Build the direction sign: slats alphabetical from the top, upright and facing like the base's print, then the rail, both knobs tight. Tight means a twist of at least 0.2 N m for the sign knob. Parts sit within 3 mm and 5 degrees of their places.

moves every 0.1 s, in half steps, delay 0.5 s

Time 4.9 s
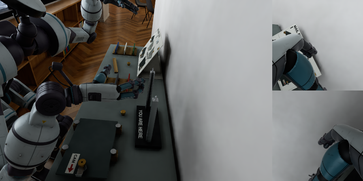C536 R498583385550496587586511451119t521486652i530630654m506630655e390680329 L496554542573528438443474422119t521513652i530370654m506370654e409625612

hold
R498498492496502500500 L504502498504502500500
R495496480489504501500 L509504495511502499500
R489492465481506503500 L519506493519504497500
R484488450473508505500 L525506487528508497500
R483486439465510506500 L529508487532510497500
R481484436462512506500 L531510486536510495500
R481484436462512506500 L533512486536510495500
R482484437462512506500 L533510486536508495500
R483486435462512506500 L535510485536508495500
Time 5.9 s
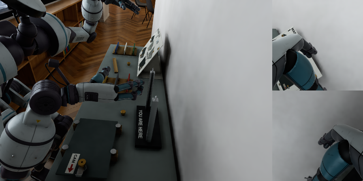C536 R496582379553508584584506446119t521486652i530630654m506630655e388674320 L500555541571535439440485421119t521513652i530370654m506370654e409623613

R481486436462512506500 L533510486536510495500
R481484436463512507500 L532512484536510495500
R482486437463512507500 L532512484536510495500
R483486439462512506500 L532512484536510495500
R483488439462512506500 L532510484536510495500
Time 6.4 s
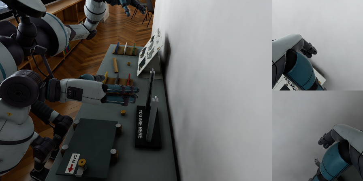C536 R492580364560534573579492439119t521486652i530630654m506630655e382659305 L507558538568550446434509425119t521514652i530370654m506370654e410617614

R483486439462512506500 L532512484536510495500
R482486437462512506500 L535512485536510495500
R483488439463512507500 L534512483536510495500
R483488439463512507500 L532512484536510495500
R483488439462512506500 L532512484536510495500
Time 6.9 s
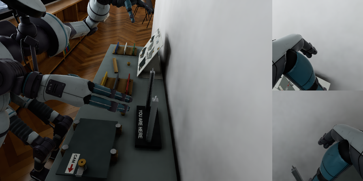C536 R488577347564558551573475436119t521486652i530630654m506630655e372642292 L516562534565564459429534439119t521514652i530370654m506370654e411610615

R481488440462512506500 L532514484536510495500
R483490439464512505500 L532514484538510494500
R483490439464512505500 L531514482536510495500
R484490441462512506500 L531514482536508495500
R484490441462512506500 L530512485534508496500
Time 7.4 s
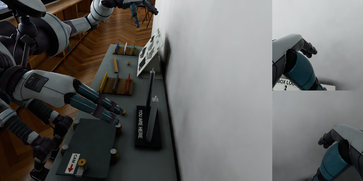C536 R483574328564574519568456441119t521486652i530630654m506630655e359624284 L525566530565573478425555462119t521514652i530370654m506370654e415600616

R484492441464512505500 L525510487528508497500
R485494443467512505500 L518508491519506497500
R486494454471510505500 L509506495511504499500
R490494467479508504500 L504502498
R495496482487504502500
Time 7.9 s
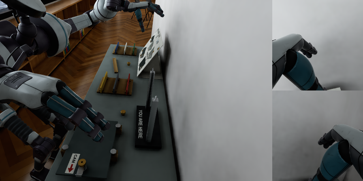C536 R478572311561578486564441451119t521486652i530630654m506630655e348613281 L534569527566575497425565488119t521514652i530370654m506370654e419591615

R498500492494502501500
hold
hold
hold
hold
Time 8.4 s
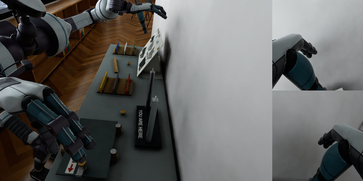C536 R475570300557575465563434460119t521486652i530630654m506630655e341608281 L536570526567575502426567497119t521514652i530370654m506370654e420588615

L500502500
R500502500e502506504 Le496494502
hold
Re500506504 Le495488503
Re500504504 Le494488501
Re498502505 Le492484502
Re499504507 L500502500e492484502
Re497504508 Le492482502
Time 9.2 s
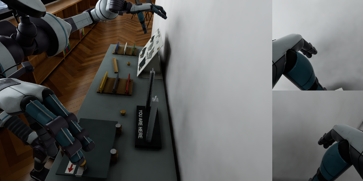C536 R475570299556574465563433461119t521486652i530630654m506630655e342609281 L536570526567574502426567497119t521514652i530370654m506370654e420587615

Re496502509 Le492478502
Re496502509 Le490476503
Re495500512 L500502500e490474503
R500502500e493500513 Le490474503
Re492500515 Le490472503
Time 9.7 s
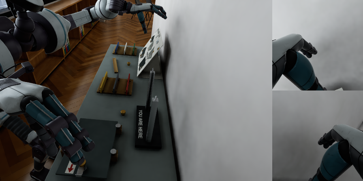C536 R475570299557574464563433461119t521486652i530630654m506630655e341610283 L536570526567574502426567497119t521514652i530370654m506370654e418583615

Re492500515 L500504500e490470503
Re492496515 Le490468503
Re490496516 Le490468503
Re488496517 Le492466502
Re489494519 L500500500e492464502
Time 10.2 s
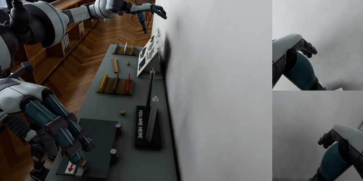C536 R475570299557574465563433461119t521486652i530630654m506630655e340610286 L536570526567574502426567497119t521514652i530370654m506370654e415577616

R500502500e488494520 Le492460502
Re488492520 Le492458502
Re488490520 L500502500e494456501
Re488490520 Le494456501
Re486488521 Le496452502
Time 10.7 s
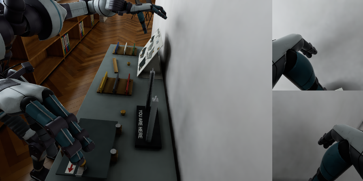C536 R475570299557574465563433461119t521486652i530630654m506630655e337609290 L536570526567574502426567497119t521514652i530370654m506370654e413568617

Re487488522 Le496448502
Re487486522 Le498444501
R501500502e487486522 Le500440500
Re485484523 Le502434499
Re484482526 L498498501e504426498
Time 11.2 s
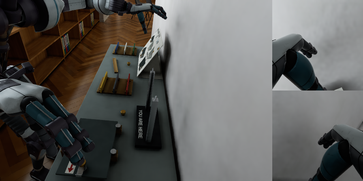C536 R475571299557574464563433461119t521486652i530630654m506630655e334607296 L536571526567574502426567497119t521514652i530370654m506370654e411557617

Re482482527 Le507414496
R500500500e485482523 Le511414495
R500500500e489486519 L501498502e512426494
R500500500e491488513 Le512440492
Re493490513 L501496502500498500500e510450493
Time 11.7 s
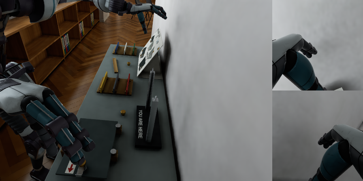C536 R475570299557574464563433461119t521486652i530630654m506630655e330603302 L536571526567574502426567497119t521514652i530370654m506370654e411541617

R500496500 L500496500e510458493
L499496498e508466494
R500496500 Le504476496
hold
hold
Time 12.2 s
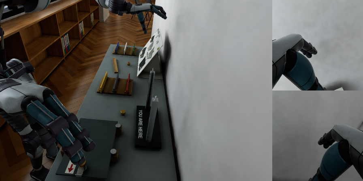C536 R475571299556574464563433461119t521486652i530630654m506630655e327600306 L536571526567574502426567497119t521514652i530370654m506370654e413525616

hold
R500496500
hold
hold
B498499503
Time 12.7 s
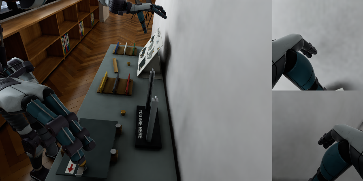C536 R475570299556575464563433461119t521486652i530630654m506630655e326599308 L536570526567574503426567497119t521514652i530370654m506370654e415518615

B491494515
B480487534
B470480551
B465476559
B465476558
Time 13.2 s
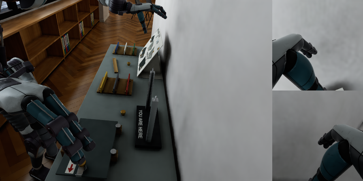C536 R476570299556575465563433461119t521486652i530630654m506630655e326599308 L536570526567574503426567497119t521514652i530370654m506370654e414518615

B472481547
B483489529
hold
hold
R507500505500500500500
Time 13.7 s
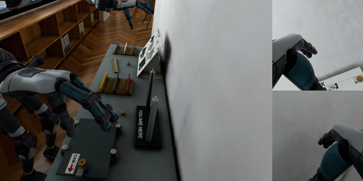C536 R483570317562574474569433472119t521486652i530630654m506630655e335598301 L505570551566574514428567484119t521514652i530370654m506370654e371518618

hold
hold
hold
hold
hold
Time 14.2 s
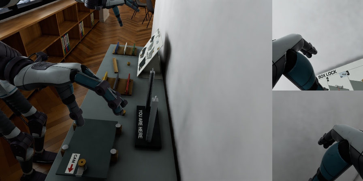C536 R487571323563575477570433475119t521486652i530630654m506630655e338599299 L497571558564575517428567481119t521514652i530370654m506370654e358518618

hold
hold
L487508487500502504500t500499500i500501500m500501500
L475518472499504512500t500496501i500504501m500505500
L460530453498508519500t500493501i500507501m500508500
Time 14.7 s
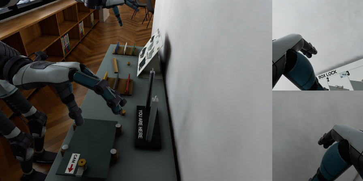C536 R486570323563574478570433475119t521486652i530630654m506630655e338599299 L496570557565574517428567481119t521514652i530370654m506370654e358518618

L451540439497510526500t500490501i500509501m500510500
L445548431497512530500t500489500i500510500m500511500
L442548429496512531500t500489500i500510500m500511500
L440548425496512531500t500490500i500510500m500511500
L440550425497512533500t500490500i500510500m500511500
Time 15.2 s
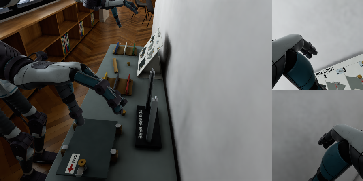C536 R486570323563574478570433475119t521486652i530630654m506630655e338599299 L491574552560579515423561482114t522509653i530375655m506375654e358518618

L442550426497512533500t500489500i500511500m500511500
L442550426497512533500t500489500i500510500m500511500
L442550426497514533500t500490500i500510500m500510500
L442550426496514531500t500491500i500510500m500510500
L444550430497512530500t500491500i500511500m500511500
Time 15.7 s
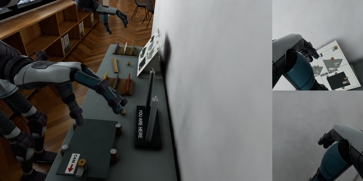C536 R486570323563574477570433475119t521486652i530630654m506630655e338599299 L477586535541591508410541489083t522494653i530390655m506390654e363511616

L448546437497510529500t500491500i500511500m500511500
L461534450497508521500t500491500i500506500m500505500
L474522466496506515500t500501500m500501500
L487510482497504508500t500494498i500507498m500503499
L496504496t500499500i500502500m500502500
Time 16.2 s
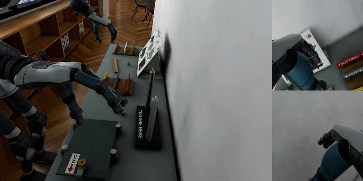C536 R486570323563574477570433475119t521486652i530630654m506630655e338599299 L461600516515599502401515499051t522478653i530407655m506407655e379498608

Lt500496500
Lt500497500i500502500m500501500
Lt501487498i500509498m500505499
L500500500t500499500i500499500m499500500
Lt499503501m500498501
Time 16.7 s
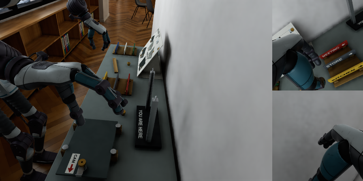C536 R486570323563574477570433475119t521486652i530630654m506630655e338599299 L453606506500600500400500504031t522469652i530419654m506417654e391492600

hold
Lm500499500
Lt500501500
hold
hold
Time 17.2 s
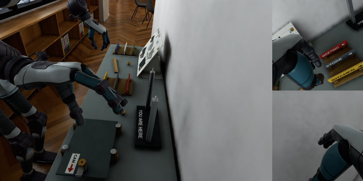C536 R486570323563574478570433475119t521486652i530630654m506630655e338599299 L453606506500600500400500504023t522463652i530420654m506419654e391492600

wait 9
L511514495t500497500i500503500m500503500
L521530487t500495499i500503499m500502499
L536554478t500499500i500501500m500501500
L548568471500502500500t500498500i500502500m500501500
R502502499 L555580468t501492498i500505499m500503499
L557582467500502500500t500501500i500501500m501500500
L556584465t500502501m500500501
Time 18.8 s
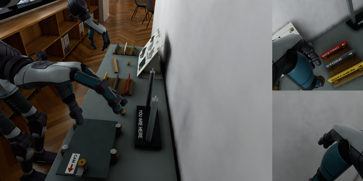C536 R485570323563574477570433475119t521486652i530630654m506630655e338599299 L454608505500600500400500504027t521466653i530418655m506418654e395492598

L556584465499502498500i500497501m500499501
L554578466
L554570468
L542552477
L529534483
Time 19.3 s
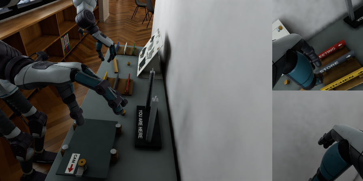C536 R486570323563574477570433475119t521486652i530630654m506630655e338599299 L465625499499600500400499505018t522460652i530423654m506421654e412499587

L514516493
hold
L500500500
hold
L502502499t500498500i500502500m500502500
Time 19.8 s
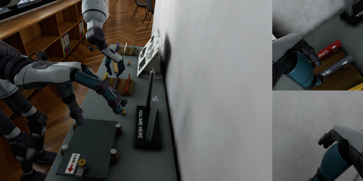C536 R486570323563575477570433475119t521486652i530630654m506630655e338599299 L479644490499600501400499506024t521464654i530420655m506420655e429512573

L502512499t500496499m500501499e505504493
L504526500t500492498i500504499m500502499
L504540500t500499500i500501500m500501500
L503546501499502498500t500497499i500502499m500501500
L502540499t500495499i500504499m500502500e512526487
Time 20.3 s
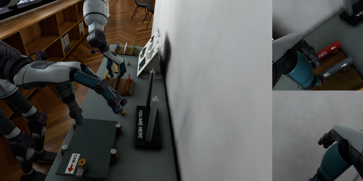C536 R486570323563574478570433475119t521486652i530630654m506630655e338599299 L480646490500600500400500506024t521464654i530420655m506420655e429513573

L501530502t500502500i500499500m500501500e513510482
L500516500t500504501i500498501
hold
hold
Lt500500501i500502500m500501500
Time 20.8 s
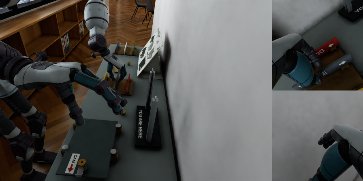C536 R486570323563574478570433475119t521486652i530630654m506630655e338599299 L481654490500600500400500507016t522459652i530424654m506422654e432519570

Lt500496500i500505500m500504500
Lt500495500i500505500
Lt500495500i500506500m500504501
Lt500496500i500506500m500504500
Lt500496500i500506500m500505500
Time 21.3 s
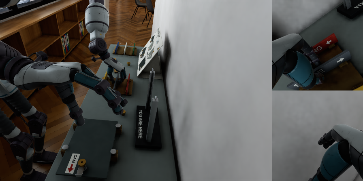C536 R486570323563574478570433475119t521486652i530630654m506630655e338599299 L481657490500600500400500507018t521461653i530422655m506423654e433519569

Lt499500500i500501500m500505500
Li500500499m500505500
Lt500495498i500505498m500500499
Lt501488497i500508498m500501499
Lt502483495i500511497m500502498
